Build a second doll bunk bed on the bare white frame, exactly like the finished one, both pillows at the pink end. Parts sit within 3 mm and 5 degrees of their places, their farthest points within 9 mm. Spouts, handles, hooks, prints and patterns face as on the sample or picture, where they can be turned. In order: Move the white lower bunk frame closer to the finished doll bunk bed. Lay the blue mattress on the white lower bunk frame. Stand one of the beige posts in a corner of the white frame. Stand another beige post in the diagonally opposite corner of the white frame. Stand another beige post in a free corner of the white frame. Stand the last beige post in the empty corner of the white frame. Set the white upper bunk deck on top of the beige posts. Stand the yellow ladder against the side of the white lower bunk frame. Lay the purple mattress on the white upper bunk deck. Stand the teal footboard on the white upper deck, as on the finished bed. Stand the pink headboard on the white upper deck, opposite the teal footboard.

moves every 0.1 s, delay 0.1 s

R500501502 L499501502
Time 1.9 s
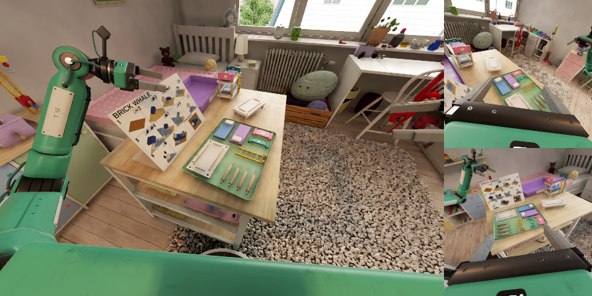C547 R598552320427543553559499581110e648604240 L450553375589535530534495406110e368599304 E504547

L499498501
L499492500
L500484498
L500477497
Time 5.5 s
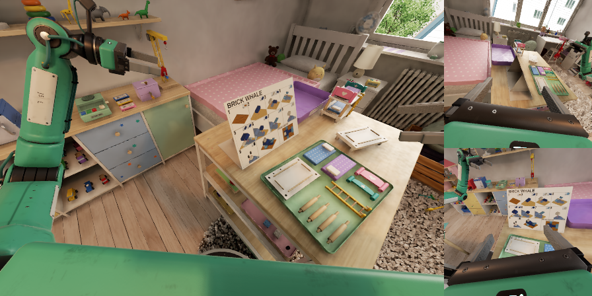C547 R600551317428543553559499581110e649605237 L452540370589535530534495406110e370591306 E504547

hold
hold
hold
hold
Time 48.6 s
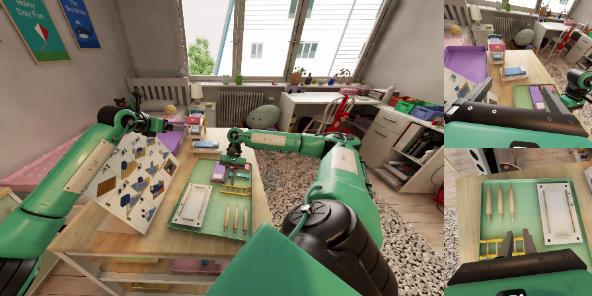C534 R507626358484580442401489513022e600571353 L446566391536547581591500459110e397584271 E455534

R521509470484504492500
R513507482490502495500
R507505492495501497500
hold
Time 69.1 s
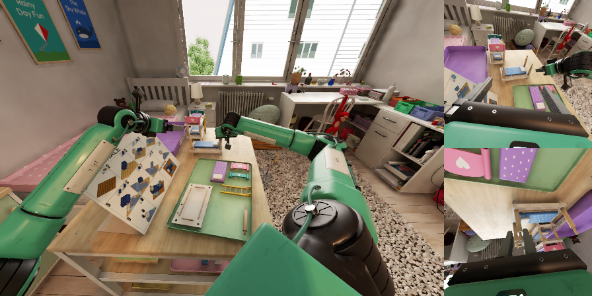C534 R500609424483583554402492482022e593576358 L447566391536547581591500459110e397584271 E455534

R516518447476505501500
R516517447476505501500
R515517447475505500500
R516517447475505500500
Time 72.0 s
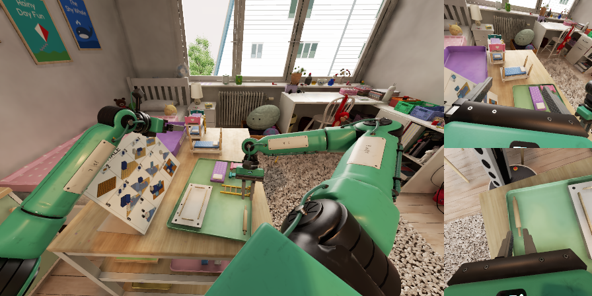C534 R523629347490585448402499517019e610555344 L446566391536547581591500459110e397584271 E455534

R499518497
R499522496
R499522497
R499519498
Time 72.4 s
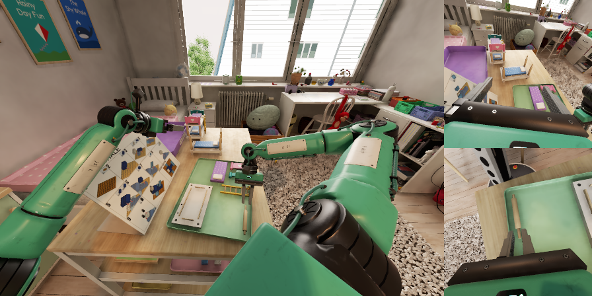C534 R522636345490585448401500517017e609558346 L446566391536547581591500459110e397584271 E455534

R500515500
R500511500
hold
R500504501
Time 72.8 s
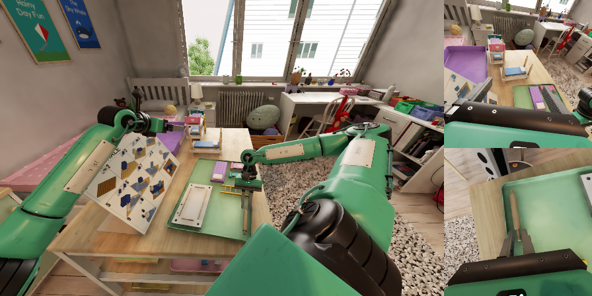C534 R522641344490585448402499517017e608560347 L446566391536547581591500459110e397584271 E455534

R500503501500500499483
R500502501
hold
hold
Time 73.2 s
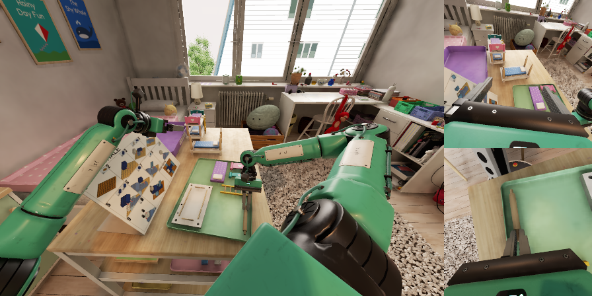C534 R522642344491585448402500517006e608560347 L446566391536547581591500459110e397584271 E455534

hold
hold
R500497502
R499492503500500501500
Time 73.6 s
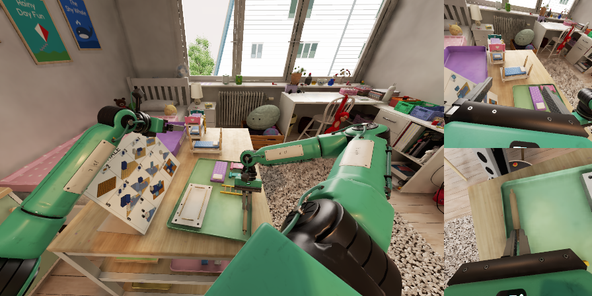C534 R522642344491585448402500517007e608560347 L446566391536547581591500459110e397584271 E455534

R497482506502500502500
R493473512505499503500
R488467521509497505500
R484464528512496506500e503499497
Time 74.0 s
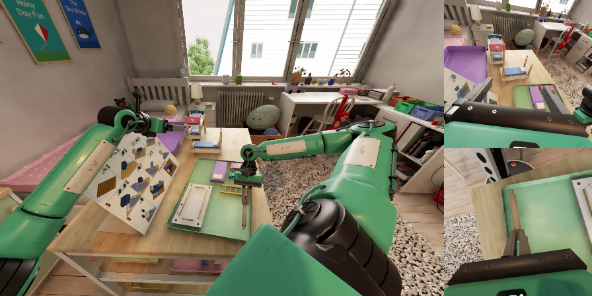C534 R520632348489587453401496516007e610556345 L446566391536547581591500459110e397584271 E455534

R481464533514495507500
R479465537514495507500
R477469540515495507500
R476472542515495507500
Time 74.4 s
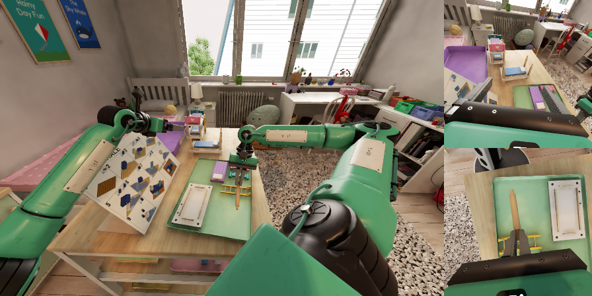C534 R512615362482594471402484507007e608560347 L446566391536547581591500459110e397584271 E455534

R475475544515495506500
R474477546516495506500
R473481547516494506500
R473483547516494505500
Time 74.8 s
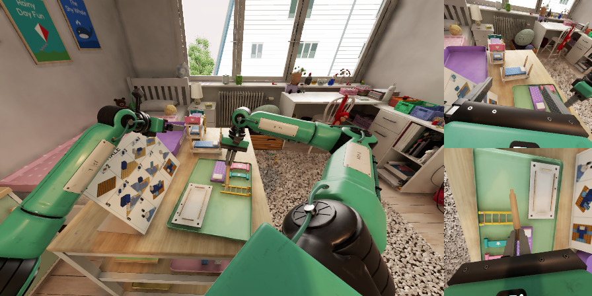C534 R501604381475596491404474494007e599569355 L446566391536547581591500459110e397584271 E455534

R473486549517495505500
R472488550517495505500
R471491550517495504500e472511515
R471493550517495503500
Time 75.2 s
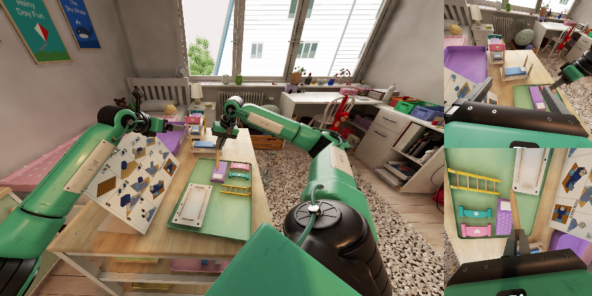C534 R489597401468594512407471479007e587576362 L447566391536547581591500459110e397584271 E455534

R471495551517495503500
R471497551517495503500
R472500551518495503500
R472502551518495503500
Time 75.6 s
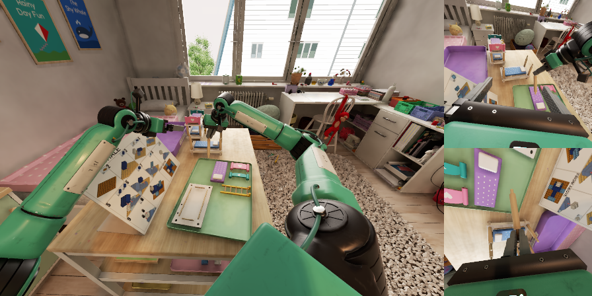C534 R477594422462587532410474465007e574581367 L447566391536547581591500459110e397584271 E455534

R471504551518496502500
R471506550518496502500
R471509550518496501500
R473510550518496501500
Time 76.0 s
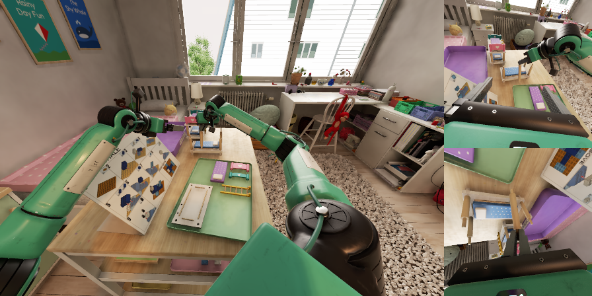C534 R465594444457575551413482454007e561585370 L447566391536547581591500459110e397584271 E455534

R473513549518497501500
R474516547517497501500
R477518540515497501500
R482519532512498500500
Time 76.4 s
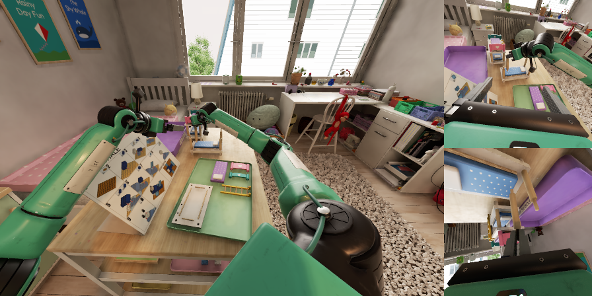C534 R453599464454560565416493447007e548588371 L447566391536547581591500459110e397584271 E455534

R489517521508499500500
R495513511504500500500
R499509505502500500500
hold
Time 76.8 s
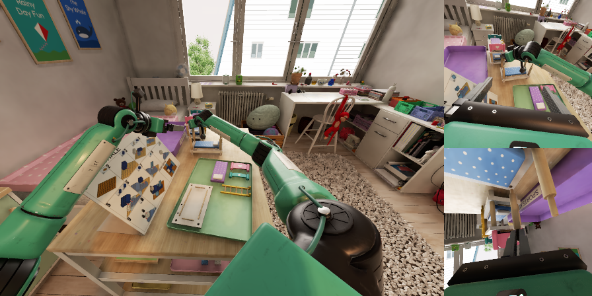C534 R449604471453553571416498445007e544590371 L447566391536547581591500459110e397584271 E455534

hold
hold
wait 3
R499503502
R499504502500500499500
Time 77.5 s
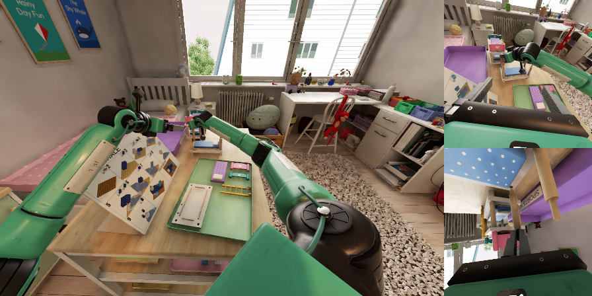C534 R449604471453553571416499445007e543590371 L447566391536547581591500459110e397584271 E455534

R499506501501500499500
R499508501
R499510502
R499512502
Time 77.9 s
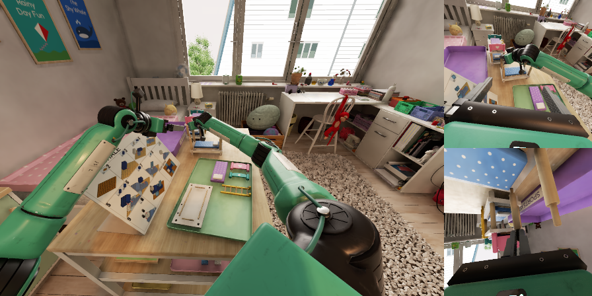C534 R449606471453552571416500445007e543591371 L447566391536547581591500459110e397584271 E455534

R500514502
R500515502
R500515502
R499514502
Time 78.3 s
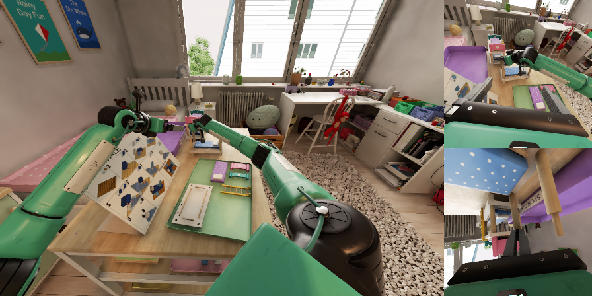C534 R449609471453551572416500445007e543592371 L447566391536547581591500459110e397584272 E455534

R499512503
hold
R500510502
hold
R500509502
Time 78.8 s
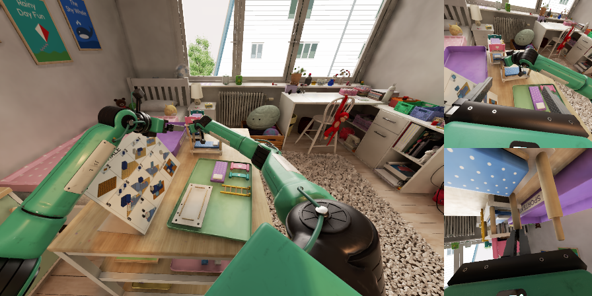C534 R449609471453551572416500445007e543593371 L447566391536547581591500459110e397584272 E455534

R500506502499500500500
R500504502500500501515
R500503502
hold
hold
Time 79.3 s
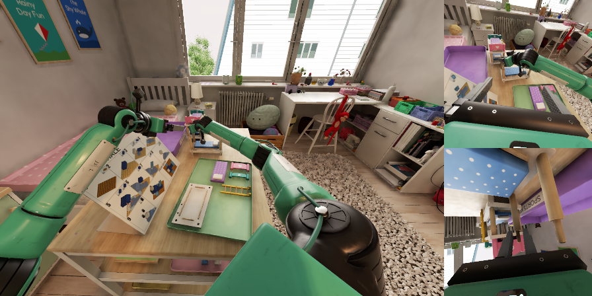C534 R449610471452550572416499445022e544593370 L447566391536547581591500459110e397584271 E455534

hold
R500502502
hold
hold
hold
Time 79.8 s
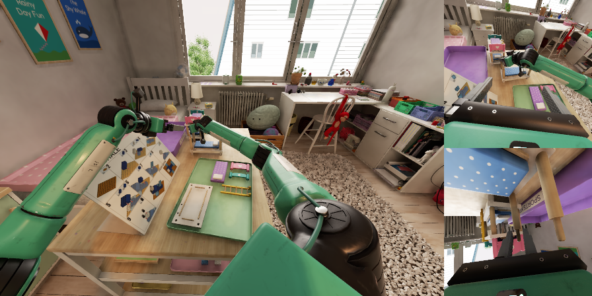C534 R449610471452550572416499445022e544593371 L447566391536547581591500459110e397584271 E455534

R502500499 L495502504499502500500
R504498495 L490502508499505500500
R507494489498500500500 L482502512500509500500
R509491483496500500500 L475502516500511500500
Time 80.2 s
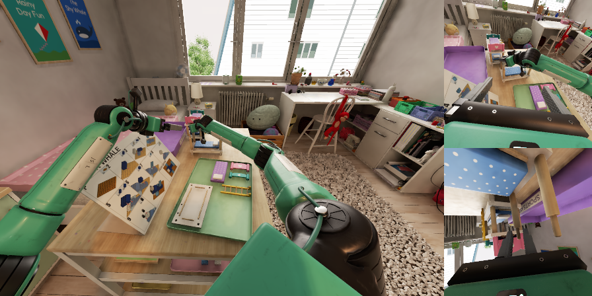C534 R451607468452551572416498445022e548592370 L443566393542547577588500452110e398582272 E455534

R510487474491501500500 L471502518500512500500
R509485465486501500500 L473501517500512500500
R508485458480502500500e514490501 L479501514500509500500
R507487452476503499500 L487502510500506500500
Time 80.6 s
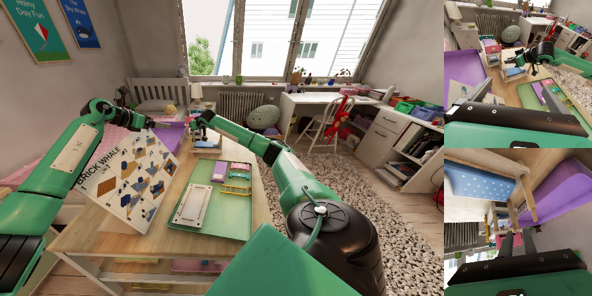C534 R455600450454567559415486449022e556589370 L431566400555547569578500437110e403573276 E455534

R506491447474504499500 L493502506
R506493446473504498540
R506497445473504497540
R507501443472505497540
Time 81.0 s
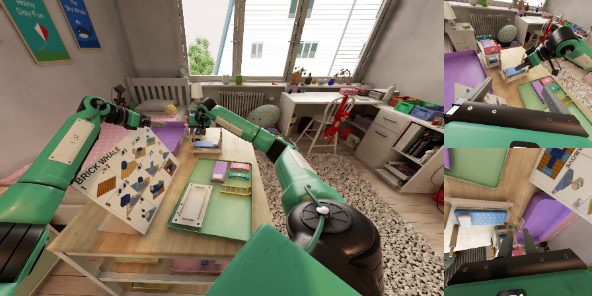C534 R458597429458584536412473461044e558585371 L430566400556547568577500436110e404571277 E455534

R507504443472505497540 L500503503
R507506444473505496533
R507510444473506494500
R507512444473506494500
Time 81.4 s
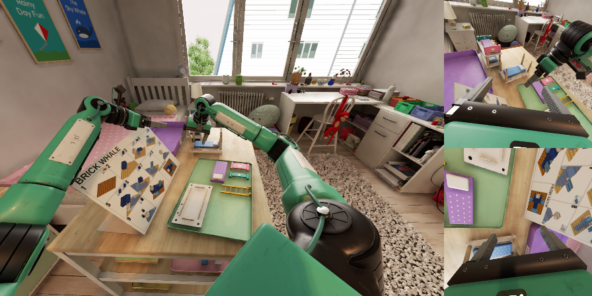C534 R461599401467594500407467483096e559585371 L430566400556547568577500437110e404571277 E455534

R506516444474506493500
R507519446474506493500
R506523448474505492500
R506526450474505491500
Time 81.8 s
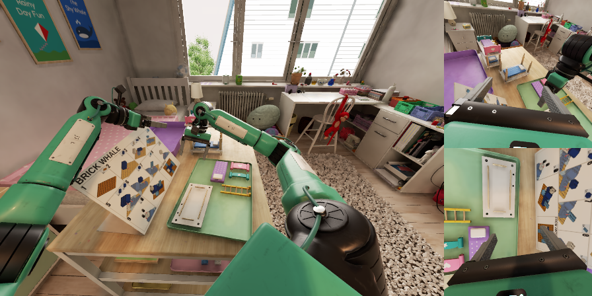C534 R464607378475591468403475502096e560590369 L430566400556547568577500437110e404571277 E455534

R506530453475505491500
R506533456475505490500
R505535461477505490500
R504534467480504491500
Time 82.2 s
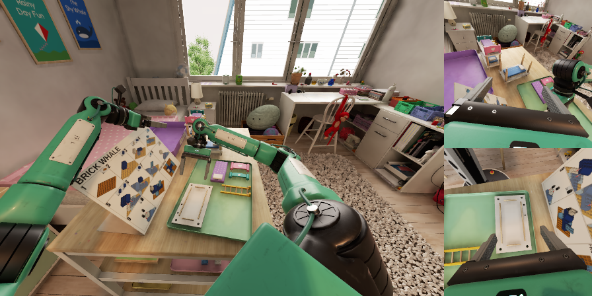C534 R466618361483580442402490514096e562598366 L430566400556547568577500437110e404571277 E455534

R503527477485503493500
R502518487490502495500
R500510495495500498500
hold
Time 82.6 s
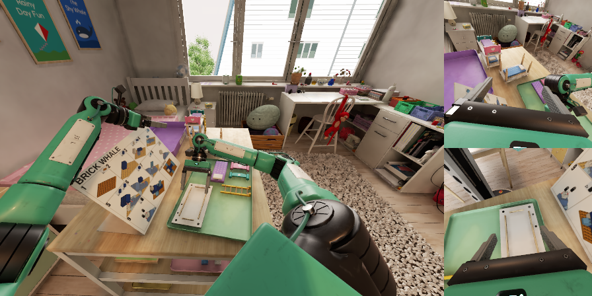C534 R467626354487571430402500518096e561603364 L430566400556547568577500437110e404571277 E455534

R500502501
hold
hold
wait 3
R499506500
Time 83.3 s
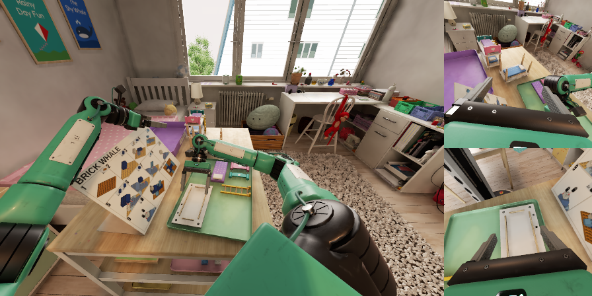C534 R467626354487571430402500518096e562603364 L430566400556547568577500437110e404571277 E455534

R499511498
R499516496
R499520495
R499520496
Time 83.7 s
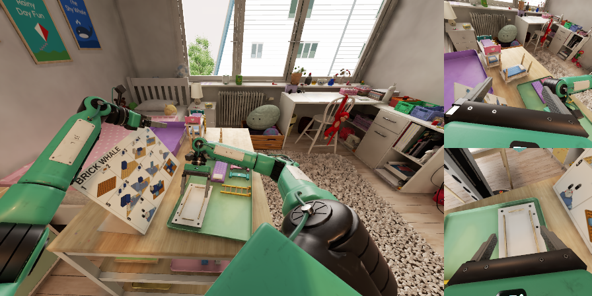C534 R467632352488571430402500517096e562605363 L430566400556547568577500437110e404571277 E455534

R499518497
R500514499
R500510500
R500506501
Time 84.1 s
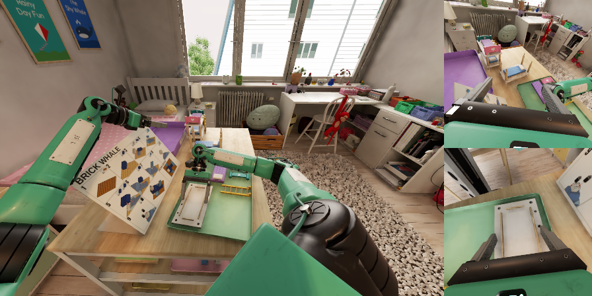C534 R466637351487571430402500518096e562607362 L430566400556547568577500437110e404571277 E455534

R500504501
R500503501
R500502501500500500460
R500502501500499500460
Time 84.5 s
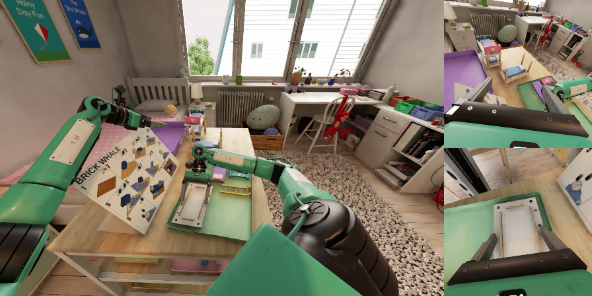C534 R466638351487571430402500517084e562607362 L430566400556547568577500437110e404571277 E455534

R500502501500500500460
R500502501499500500490
R500502501499500500490
R500502501500500500490
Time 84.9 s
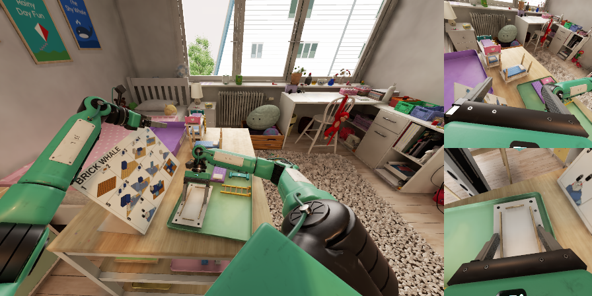C534 R466638351488570430402500517085e562607362 L430566400556547568577500437110e404571277 E455534

hold
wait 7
R500498501
R500492502500501499500
R499481507501503499500
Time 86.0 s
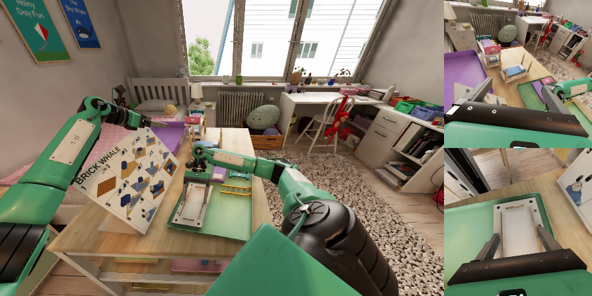C534 R466635351487571431402501518085e562607362 L430566400556547568577500437110e404571277 E455534

R499472513503506499500
R500465521504511497500
R501463529505515496500
R501463536505517497500
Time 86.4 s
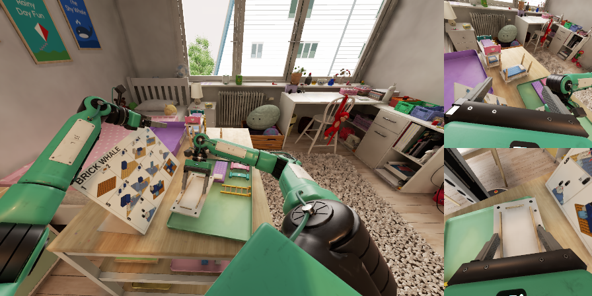C534 R467622359481575437406503533085e564600365 L430566400556547568577500437110e404571277 E455534

R501465541505518497500
R501469545505518497500
R501472547505519498500
R501475550504519499500
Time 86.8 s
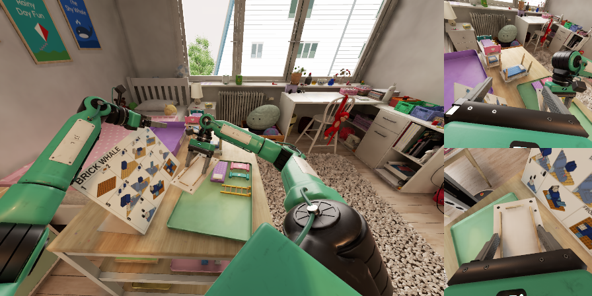C534 R467608377468581450418503557085e565592367 L430566400556547568577500437110e404571277 E455534

R501479552504519499500
R501483553503520500500
R502486554502520501500
R502488555502520502500
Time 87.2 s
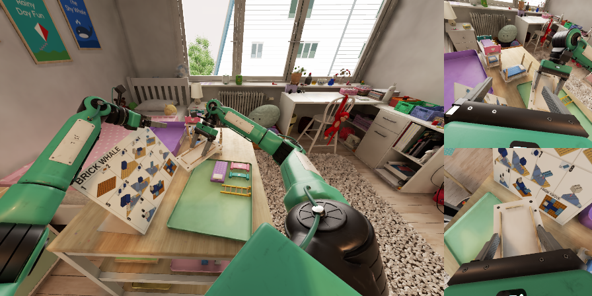C534 R468599399456582464438501579085e564587369 L430566400556547568577500437110e404571277 E455534

R501491556502520502500
R501494557501520503500
R501496557500519504500
R501499557499519505500
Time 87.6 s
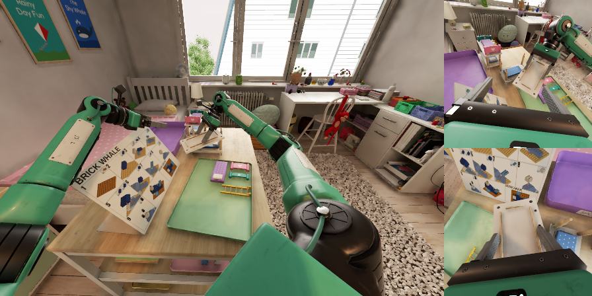C534 R469595423444580480464498593085e559584371 L430566400556547568577500437110e404571277 E455534

R502501557499519505500
R502504558499519506500
R501506556498519507500
R500510549498516506500
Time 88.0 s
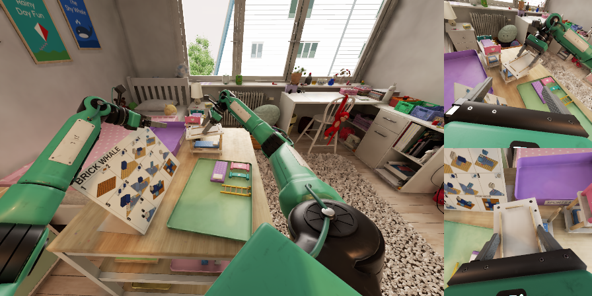C534 R470595447433574494491500600085e550581373 L430566400556547568577500437110e404571277 E455534

R500512540499513505500
R500512526500508503500
R500509514500504502500
R500506506
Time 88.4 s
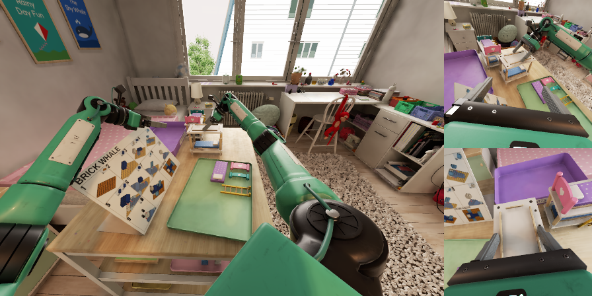C534 R470598458429570502504501600085e544579374 L430566400556547568577500437110e404571277 E455534

R499504503
R499503502
hold
hold
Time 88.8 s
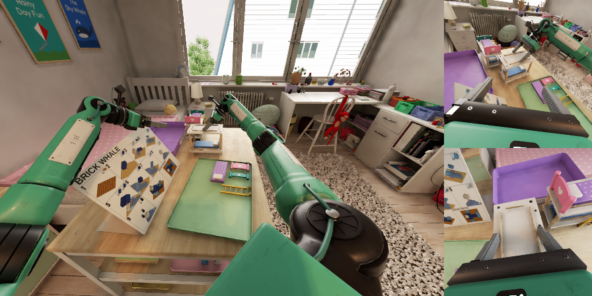C534 R470599458429570503505501600085e544579374 L430566400556547568577500437110e404571277 E455534

hold
R500502503
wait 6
R500503502
R500504502
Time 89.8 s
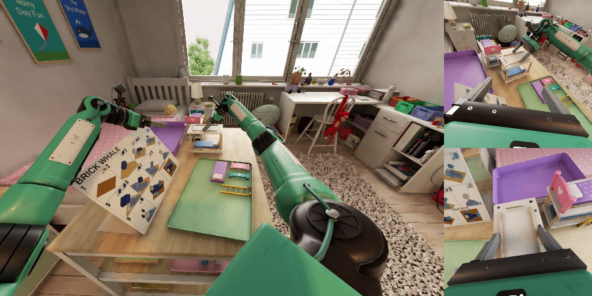C534 R470599458429570503504501600085e544579374 L430566400556547568577500437110e404571277 E455534

R500505502
R500506502501500500500
R500508502
R500508502
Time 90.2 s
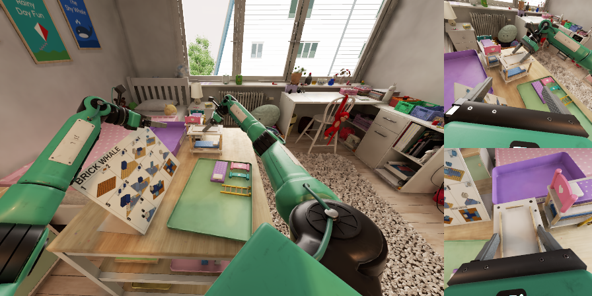C534 R470601458429570503505500600085e544581373 L430566400556547568577500437110e404571277 E455534

R500507502
hold
R500504502
hold
